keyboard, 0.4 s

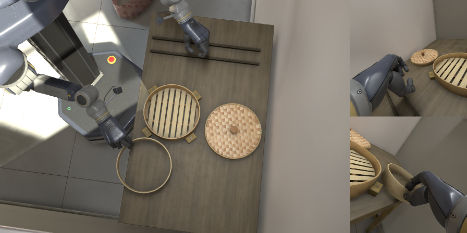R -192 1404 209, 30 87 -40, 52 -50 -69, 1, tips 16 37 124, 24 54 125, 9 53 125, -10 41 57, -21 40 52. L 68 1326 533, 8 86 -50, -77 37 52, 12, tips 17 -28 106, 18 -66 108, 6 -44 74, -10 -40 66, -21 -39 59. Base. Camera 1463, -1 98 22, 100 1 0

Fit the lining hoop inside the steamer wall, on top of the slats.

R> d1 r29 x1 ring -1 2 -2 little -1 1 -1
